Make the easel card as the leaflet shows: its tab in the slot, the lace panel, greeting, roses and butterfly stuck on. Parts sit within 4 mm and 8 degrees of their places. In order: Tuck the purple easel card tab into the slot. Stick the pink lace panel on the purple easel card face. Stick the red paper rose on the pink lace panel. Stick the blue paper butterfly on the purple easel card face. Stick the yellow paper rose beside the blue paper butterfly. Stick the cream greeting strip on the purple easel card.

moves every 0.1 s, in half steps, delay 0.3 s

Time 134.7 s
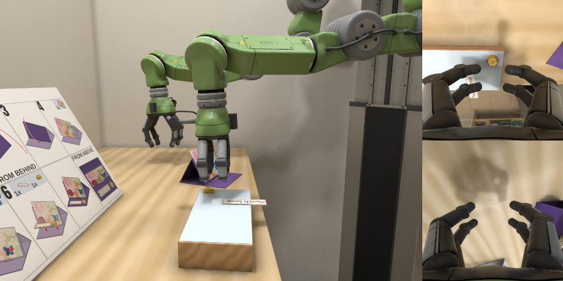C510 R462546508508600497592491461060t518462646i518538647m482538647r482462647e534484517 L505547409505600500510499599036t518526630i518474631m482474631r482526630e577475423

L503510499
L504526500498498499500
L504532500
L504530500
L504524500499500502500
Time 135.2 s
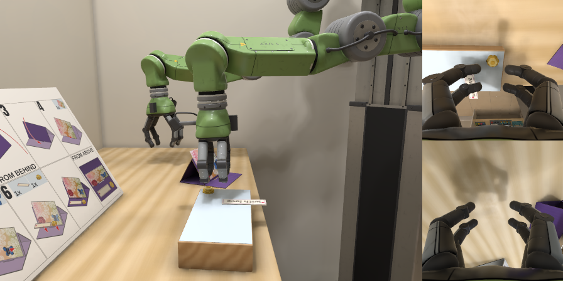C510 R462546508508600497592491461060t518462646i518538647m482538647r482462647e534484517 L505549409505600500510499599036t518526630i518474631m482474631r482526630e577476423

L504518500
L502510501
L502504501
hold
Lt500501501i500500501m500501500r500499500
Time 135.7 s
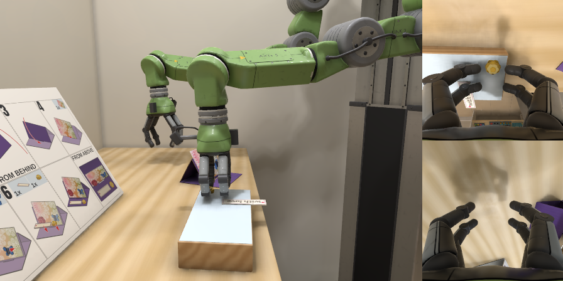C510 R462546508508600497592491461060t518462646i518538647m482538647r482462647e534484517 L505555409505600499509501600036t518526630i518474630m482474631r482526630e577478423

Lt500499500i500504500m500504499r500496499
Lt500497499i500507498m500508497r500492497
Lt500495498i500509497m500509496r500491496
Lt500495498i500508497m500508497r500492497
L503500499t500496499i500506499m500505499r500495499
Lt500496500m500504500r500496500
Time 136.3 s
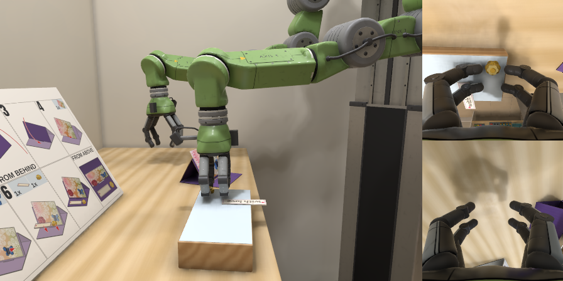C510 R462546508508600497592491461060t518462646i518538647m482538647r482462647e534484517 L505555409505600499509501600030t518524629i518478629m482479629r482521629e577479423

Lt500496500i500504500m500504500r500497500
Lt500495500i500505499m500504500r500496500
Lt500495499i500506499m500504500r500496500
Lt500494499i500507498m500504500r500496500
L503500499i500508498r500497500
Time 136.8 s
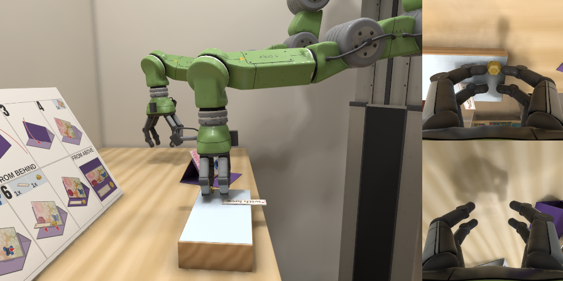C510 R462546508508600497592491461060t518462646i518538647m482538647r482462647e534484517 L505556409505600499509500600020t518519629i518484628m482486627r482514627e577479423

Lt500494498
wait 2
L503498499
L503494497
L503488497
L503482499502500501500
L503476503
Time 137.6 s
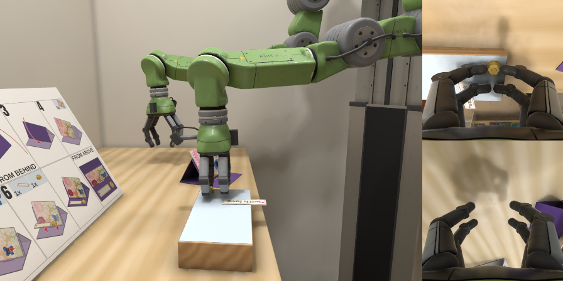C510 R462546508508600497592491461060t518462646i518538647m482538647r482462647e534484517 L505555409505600499509501600019t518519630i518484630m482491627r482509627e577479423

L505474513500502500500i500509496
L511486540500506500500
L518502569500508500500
L524510591500512500500
L527512603500514500500
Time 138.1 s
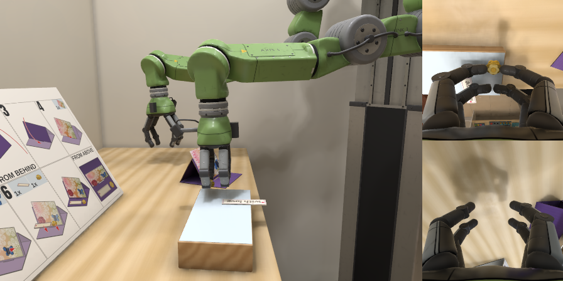C510 R462546508508600497592491461060t518462646i518538647m482538647r482462647e534484517 L505551410505600499510500600018t518518630i518484630m482491627r482509627e578477424

L530514608501514498500
L529514610501514498500
L528514608503514499500
L528514608502514501500
L528514608502514501500
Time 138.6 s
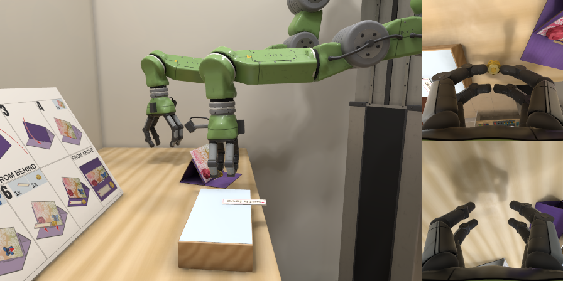C510 R462546508508600497592491461060t518462646i518538647m482538647r482462647e534484517 L511553433505600498520501598018t518518630i518484630m482491627r482509627e584479432

L527514605502514501500
L524512591503512499500
L522510575503510499500
L516508553502508501500
L509502534
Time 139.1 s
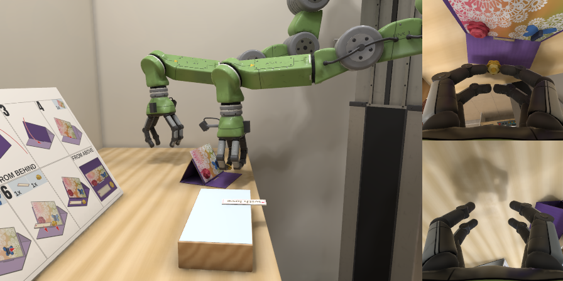C510 R462546508508600497592491461060t518462646i518538647m482538647r482462647e534484517 L517557461504600498533501594018t518518630i518484630m482491627r482509627e587480442

L505500518
hold
L503500499501500498500
hold
hold
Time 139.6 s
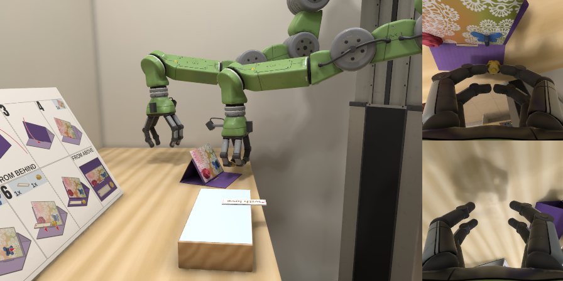C510 R462546508508600497592491461060t518462646i518538647m482538647r482462647e534484517 L520559475504600498538500592018t518518630i518484630m482491627r482509627e587480446

hold
hold
L503498497
Lt500495498i500509495
hold
L501498498
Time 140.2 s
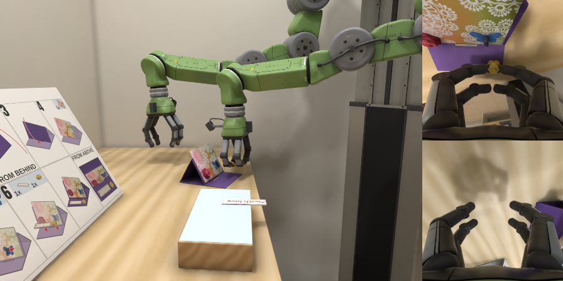C510 R462546508508600497592491461060t518462646i518538647m482538647r482462647e534484517 L520559475505600498538500592018t518518630i518484630m482491627r482509627e587479446

hold
hold
L505512498499502502500
L507526494
Re498498499 L507530494e501520498
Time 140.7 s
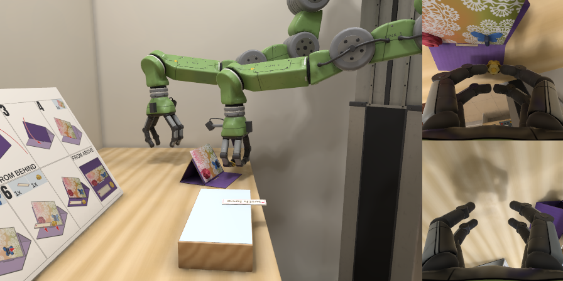C510 R462546508508600497592491461060t518462646i518538647m482538647r482462647e534484517 L520559474505600498538500592018t518518630i518484630m482491627r482509627e587479446

L503524497
L502516496
L501510498
L503508499
L503506499
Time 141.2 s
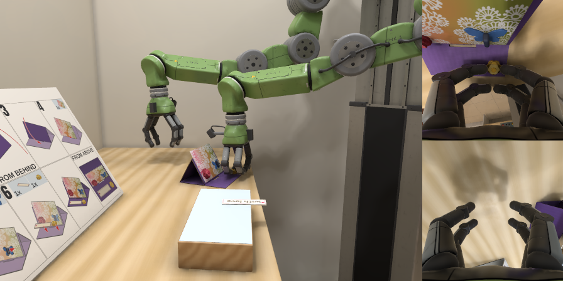C510 R462546508508600497592491461060t518462646i518538647m482538647r482462647e534484517 L521565474505600498539500592018t518518630i518484630m482491627r482509627e587483446

L504506500500502500500
hold
hold
hold
L503500499500500500500
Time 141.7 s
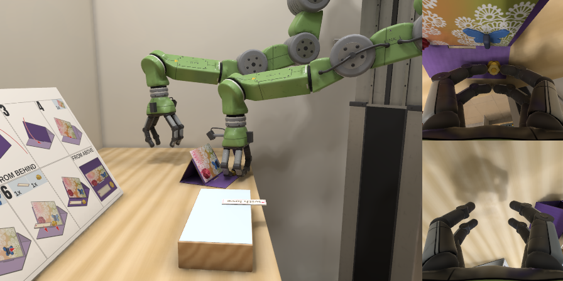C510 R462546508508600497592491461060t518462646i518538647m482538647r482462647e534484517 L520566474504600498540500592019t518518630i518484629m482491627r482509627e587483446

hold
hold
hold
L503498499
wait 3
Lt500496499i500507497
Lt500499500i500502499
Lt500501500i500499500m500499500r500501500
Lt500502500i500498500m500498500r500502500
Lt500502500i500498500m500497500r500503500
Lt500503500i500497500m500497500r500503500
Lt500506500i500494500m500491501r500509501
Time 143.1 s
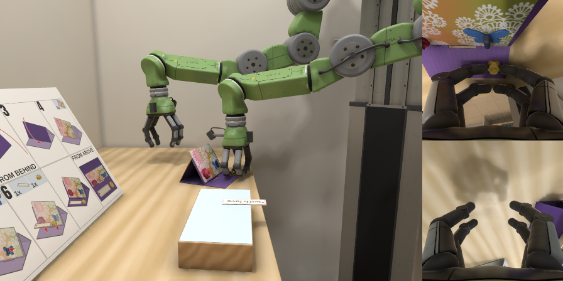C510 R462546508508600497592491461060t518462646i518538647m482538647r482462647e534484517 L520566474504600498540500592020t518520631i518483630m482491627r482510627e587483446

Lt500507501m500489502r500510502
Li500496501m500490503r500510503
hold
Lm500497502
Lt500501500m500498501r500502501
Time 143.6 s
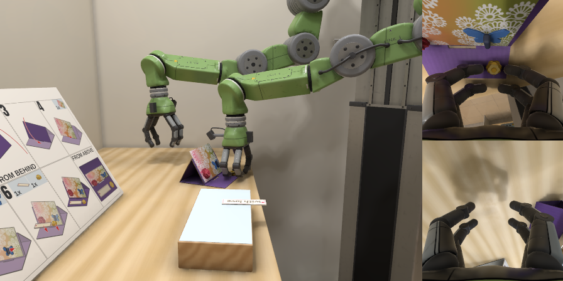C510 R462546508508600497592491461060t518462646i518538647m482538647r482462647e534484517 L520566473504600498540500592032t518526631i518477630m482481628r482519628e587483446

L503502499t500499500
L504506500
L505506498499500497500
L505498498t500499500
L506486496t500499500
L505468498t500499500i500499501
L503458499t500498500
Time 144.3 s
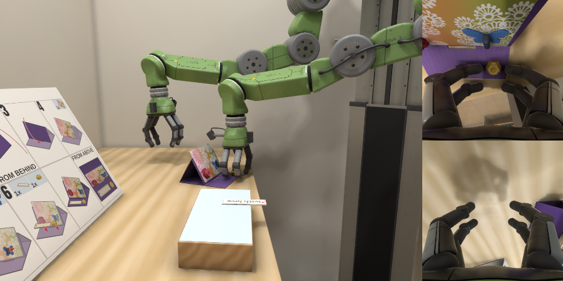C510 R462546508508600497592491461060t518462646i518538647m482538647r482462647e534484517 L520566474504600498540500592034t518526630i518476630m482476631r482524630e587483446

L502472501
L503490499
hold
hold
Lt500500501r500501501
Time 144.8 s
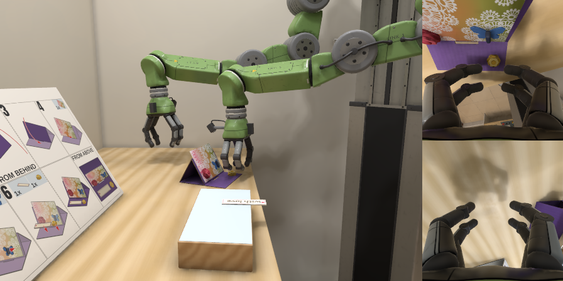C510 R462546508508600497592491461060t518462646i518538647m482538647r482462647e534484517 L521560473505600498540500592033t518524630i518476631m482476631r482524630e588481446

Lt500507507i500493506m500493507r500507507
Lt500522515i500477515m500477515r500523515
Lt500536516i500465516m500465516r500535516
Lt500542509i500462510m500462510r500538510
hold
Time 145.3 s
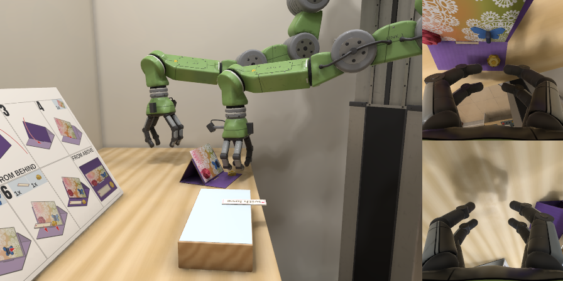C510 R462546508508600497592491461060t518462646i518538647m482538647r482462647e534484517 L521560473505600497540500592035t518525632i518475632m482475632r482525632e587481446

Li500484499m500483499r500517499
hold
Li500496499r500504499
Re498488499 L502496496t500496500i500503500m500503500r500497500e496488498
L501488487502498501500t500490500i500509500m500510500r500491500e500488496
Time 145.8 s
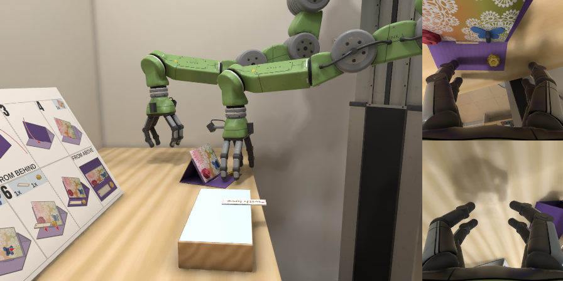C510 R462546508508600497592491461060t518462646i518538647m482538647r482462647e534484517 L521560473505600497540500592126t518573647i518430648m482430648r482570648e587481446

L500478476502496501500t500488500i500511500m500512500r500489500
L500472465500496500500t500490499i500510499m500510499r500490499
L497466457499496502500t500493499i500510499m500510499r500490499
L497466446499494502500t500495500i500511500m500511500r500490500
L496468437500492500500t500495500i500512500m500512500r500488500
